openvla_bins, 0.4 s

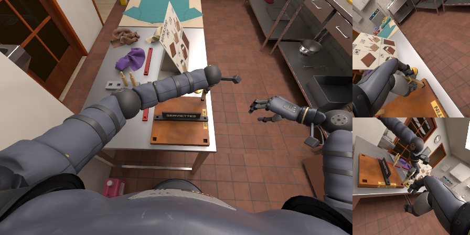R 331 -13 588, -31 21 93, -68 -73 -6, 34, tips 15 22 125, 24 71 126, 6 72 125, -10 40 66, -21 39 60. L 152 -142 732, 0 49 87, -10 86 -49, 10, tips 15 -33 124, 23 -56 125, 7 -59 125, -10 -43 56, -22 -42 51. Base. Head 5 60. Camera 676, 0 -50 -87

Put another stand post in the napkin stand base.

128 128 128 128 128 128 91 128 128 128 128 128 128 128 128 128 128 128 128 128 128 128 128 129 133 130 140 152 0 128 128 128 128 128 128 128 128 128 128 128 128 128 128 128 128 128 128 128 128
